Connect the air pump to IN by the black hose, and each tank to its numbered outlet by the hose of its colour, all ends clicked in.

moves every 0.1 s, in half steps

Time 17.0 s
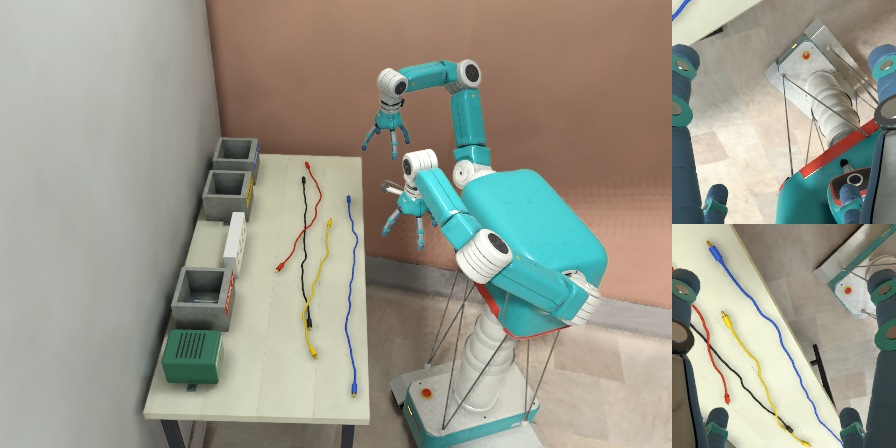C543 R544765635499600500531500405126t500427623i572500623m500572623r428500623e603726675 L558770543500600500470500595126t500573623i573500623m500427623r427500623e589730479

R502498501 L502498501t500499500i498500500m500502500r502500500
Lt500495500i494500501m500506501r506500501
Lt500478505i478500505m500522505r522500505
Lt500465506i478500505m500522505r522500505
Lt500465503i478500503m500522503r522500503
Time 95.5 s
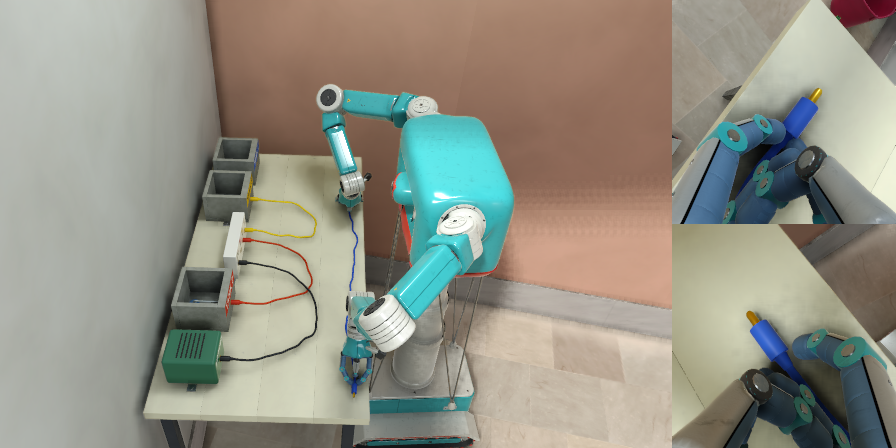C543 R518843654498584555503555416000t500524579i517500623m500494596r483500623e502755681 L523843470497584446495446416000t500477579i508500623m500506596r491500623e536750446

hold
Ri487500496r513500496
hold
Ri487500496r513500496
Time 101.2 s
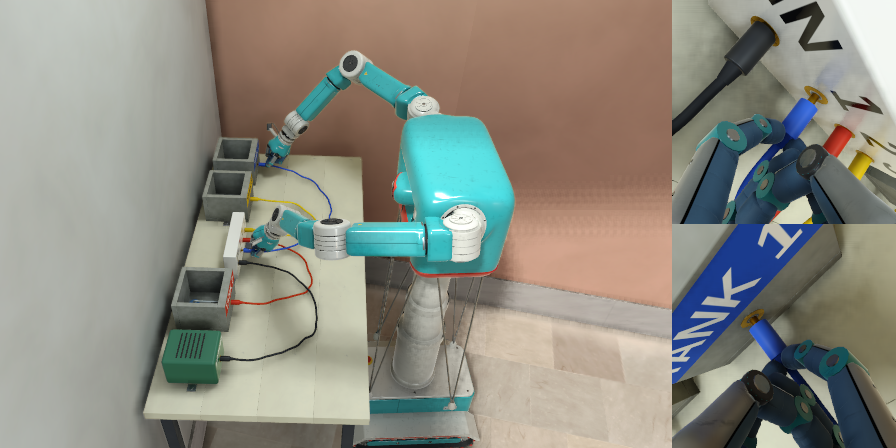C543 R441833696447585500585553500000t500524580i507500622m500494596r493500622e520737705 L443833581448583520415449487000t500477579i508500622m500506596r492500623e505756515

hold
hold
hold
R488494496 L491496495
R484494496 L488496494
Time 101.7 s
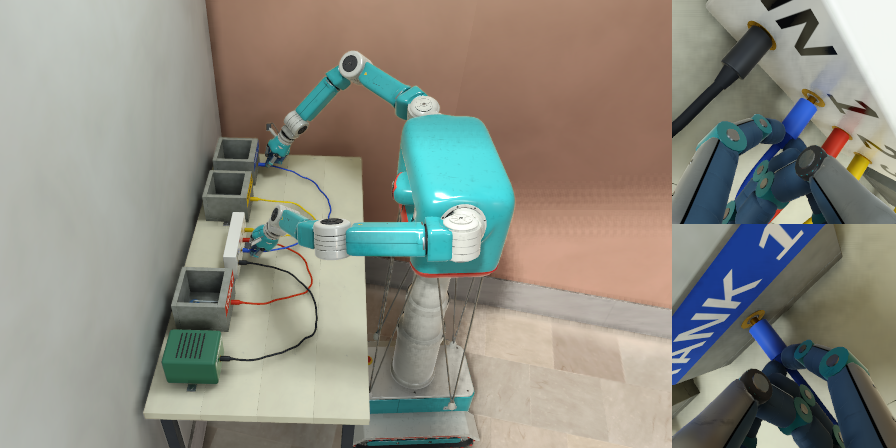C543 R441833696448585500585552500000t500524579i507500622m500494596r493500622e520737705 L442833581448583520415449487000t500477579i508500622m500506596r491500623e505756515

R479494496e493512496 L483498494
R474494494e495514497 L477498493
R470494494e493516496 L472498493
R465492494 L469498491
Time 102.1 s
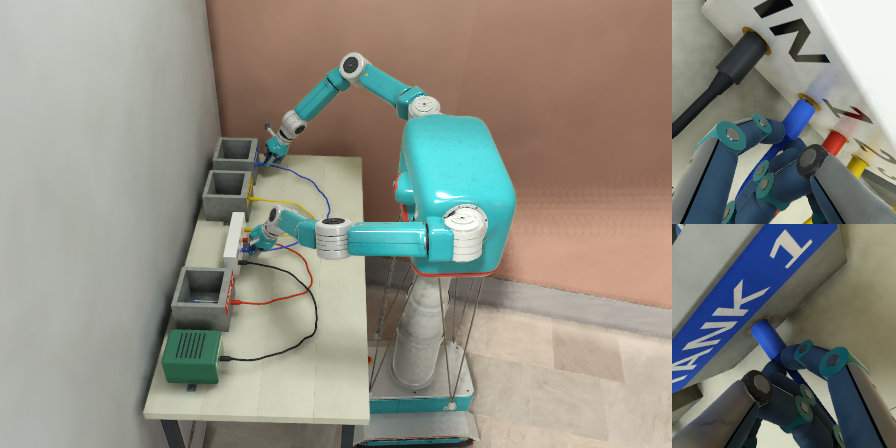C543 R440833696448586500586552500000t500524580i507500622m500494596r493500622e519739705 L441833581448583521415450488000t500477579i509500622m500506596r491500623e505757516

hold
R472496493
hold
hold
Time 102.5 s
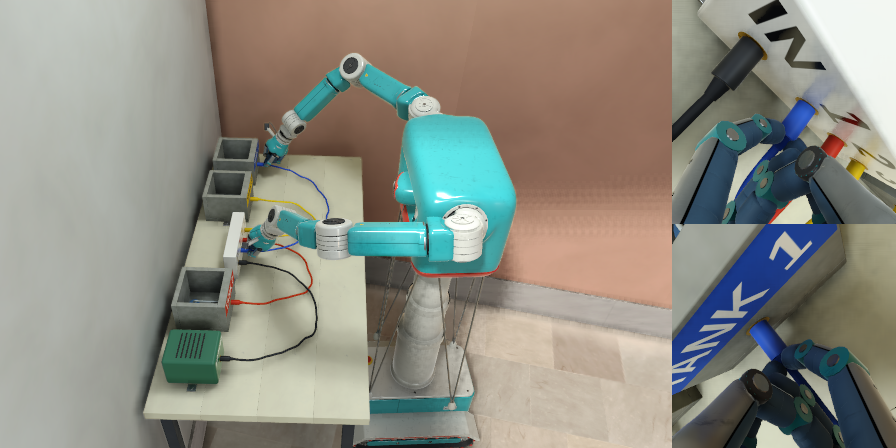C543 R440833696449586500586551500000t500524579i507500622m500494596r493500622e519740705 L440833581448583521415450488000t500477579i508500622m500506596r491500623e505757517

R483496494 L488498494
R493496496 L496498496
R501496498 L501498498
R507498499 L504498500
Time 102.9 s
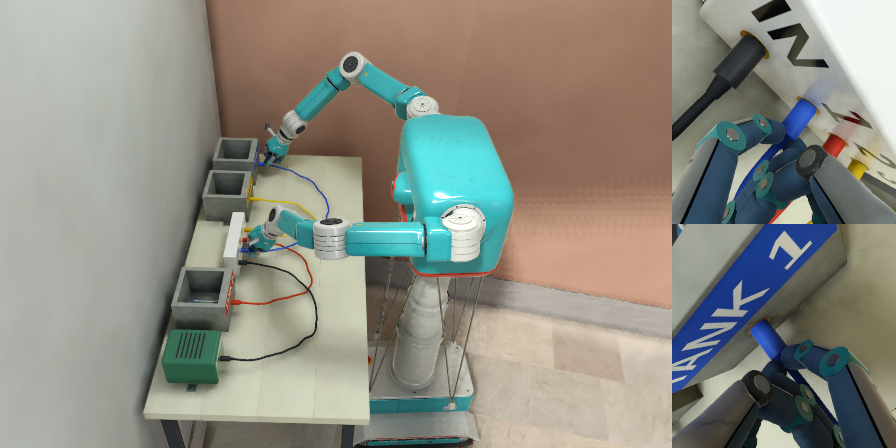C543 R440833696447585500585553500000t500523580i507500622m500494596r493500622e521739706 L440833581447583520415449487000t500477579i508500622m500506596r491500623e505757516

R507498499 L504496500
L504496500
hold
R506498501
Ri486500492
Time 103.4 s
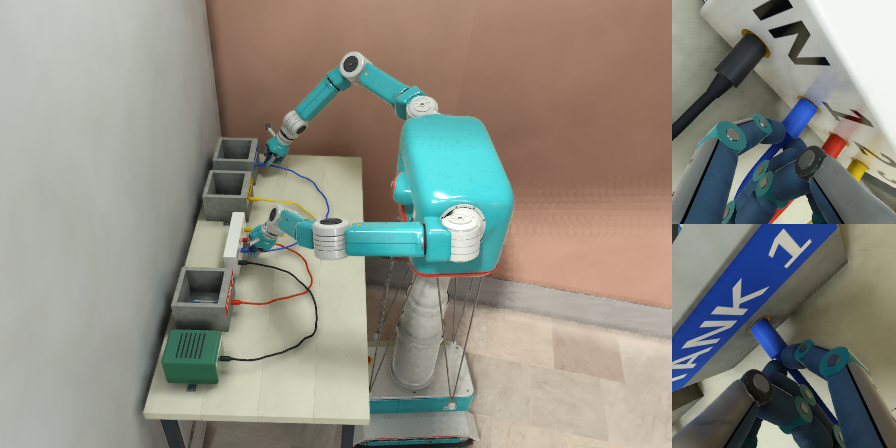C543 R440833696447585500585553500000t500524580i507500622m500494596r494500622e521739706 L441833581447582520415449487000t500477579i508500622m500506596r491500623e505756516

hold
Li509500500r491500500
hold
Li509500500r491500500
Li508500500r493500500
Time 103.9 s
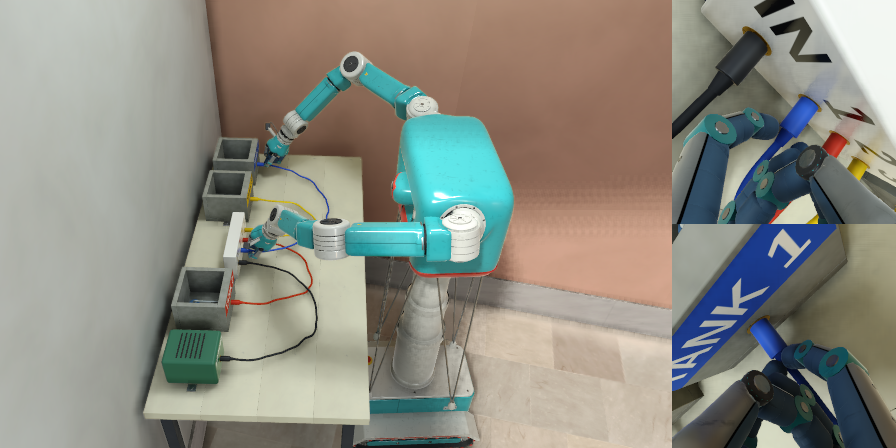C543 R440833696447585500585553500000t500523580i507500623m500494596r494500622e521739706 L441833581447583520415449487000t500477579i515500622m500506596r485500623e505756516

Li503500501r498500501
Li500500502r500500501
hold
hold
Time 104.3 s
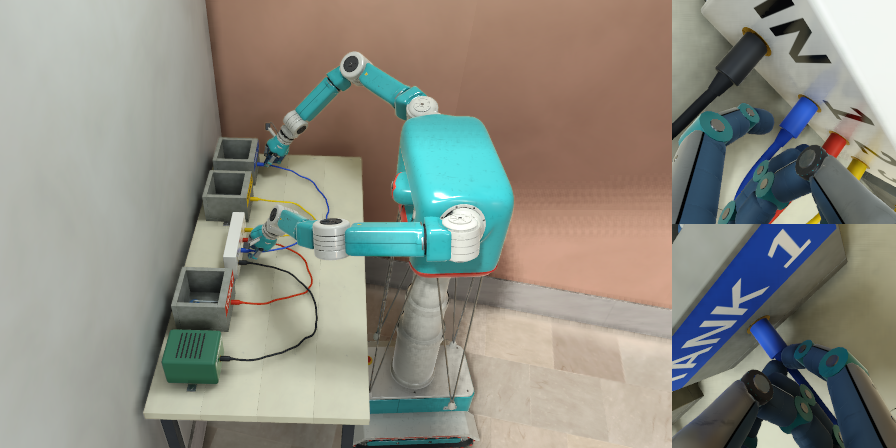C543 R440833696447585500585553500000t500524580i507500623m500494596r494500622e521739706 L441833581447583520415449487000t500477579i518500623m500506596r482500624e505756516

Li499500500
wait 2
Ri509500500r491500500
hold
Ri509500500r491500500
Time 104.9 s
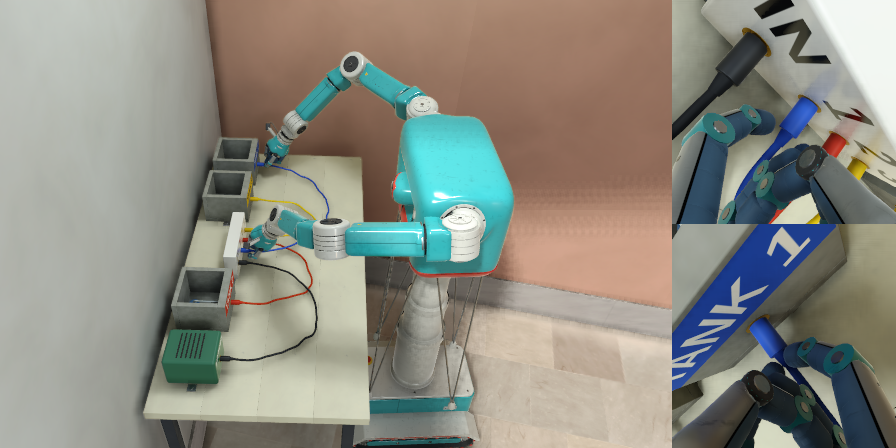C543 R440833696447585500585553500000t500523580i511500622m500494596r490500621e521739706 L441833581447583520415449487000t500477579i517500624m500506596r483500624e505756516

Ri510500500r490500500
Ri504500501r496500501
Ri501500501
Rr501500501
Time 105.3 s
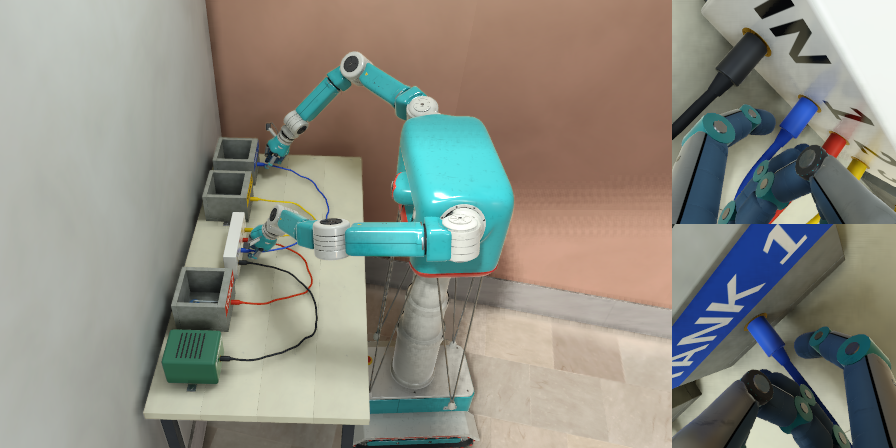C543 R440833696447585500585553500000t500524580i518500623m500494596r482500623e521739706 L441833581447583520415449487000t500477579i517500624m500506596r483500624e505756516

Ri498500500
hold
hold
R512480499 L511484496
R524462497 L522468493
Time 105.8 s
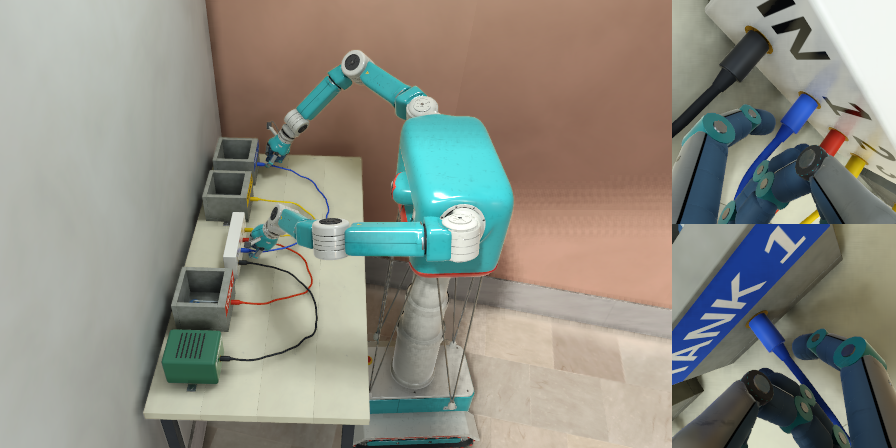C543 R442831696447585500585553500000t500523580i517500623m500494596r483500623e522738707 L442831580447583520415449487000t500477579i517500624m500506596r483500624e505755515

R537448489 L529456492e495458475
R545442482 L535450493e496454473
R549438469 L542444497e497450474
R553438453 L548438498
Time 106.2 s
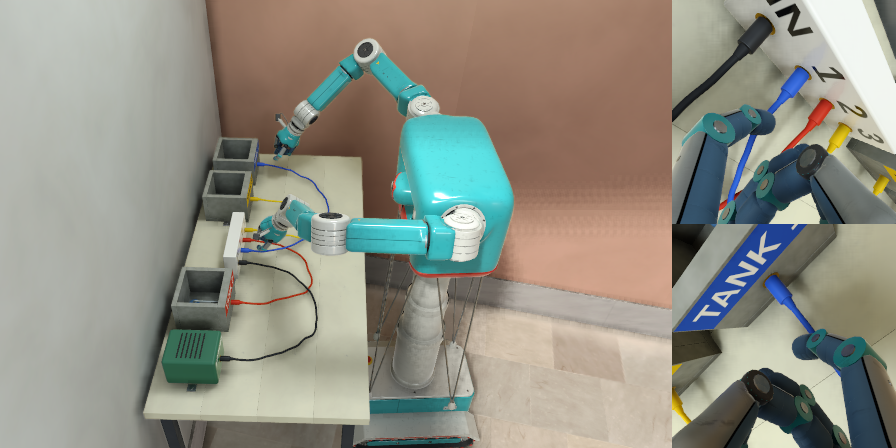C543 R451818690447585500585553500000t500524580i517500623m500494596r483500623e532730713 L450820579447582520415449487000t500477579i517500624m500506596r483500624e504746509

R551444443 L549438500
R549454442 L547446504
R541460447 L539454506
R535468453 L535462506
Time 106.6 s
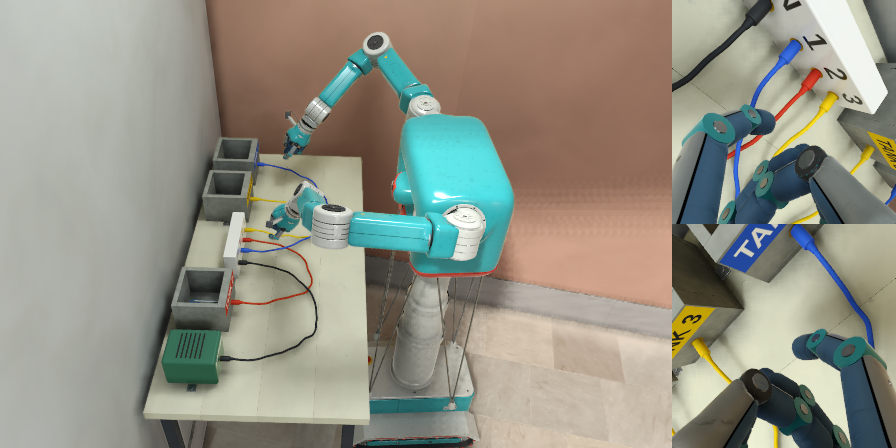C543 R461809678447585500585553500000t500524579i517500623m500494596r483500623e539726715 L460809580447582520415449487000t500477579i517500624m500506596r483500624e505736505

R528474463 L529468506
R522480473 L524474505
R512488486
L504494502
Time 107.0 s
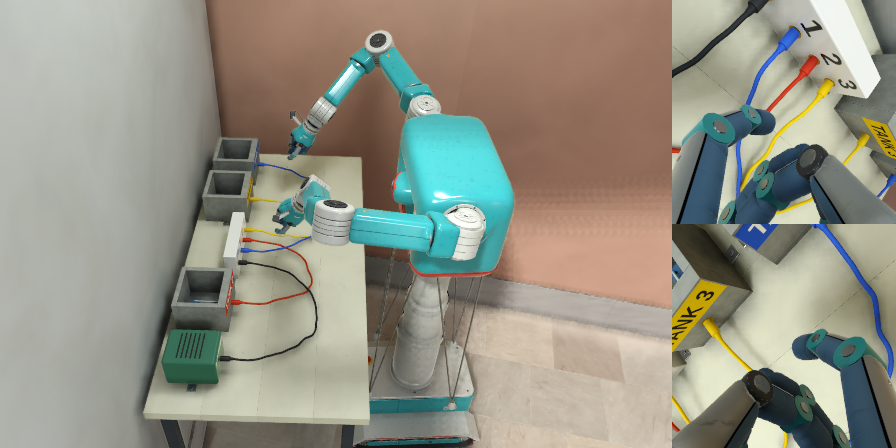C543 R465806674447585500585553500000t500524580i517500623m500494596r483500623e540724716 L464806581447582520415449487000t500477579i517500624m500506596r483500624e505732505

hold
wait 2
L503498499
hold
hold
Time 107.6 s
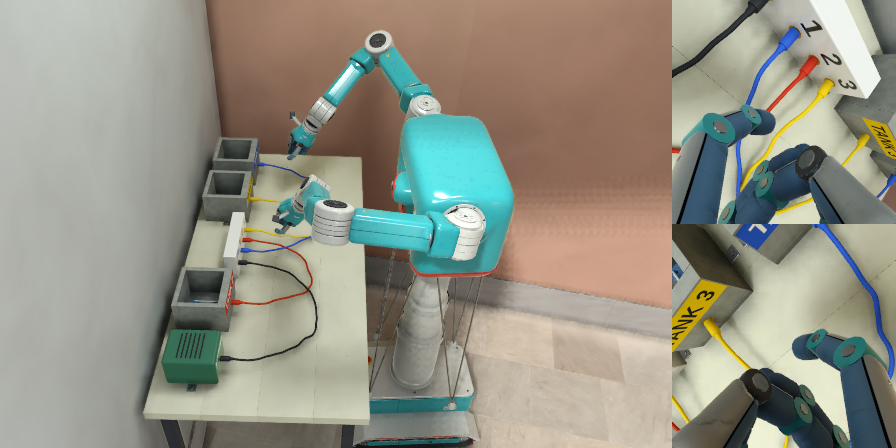C543 R465806674447585500585553500000t500524579i517500623m500494596r483500623e540724716 L463806581447583520415449487000t500477579i517500624m500506596r483500624e505732505

hold
hold
hold
hold
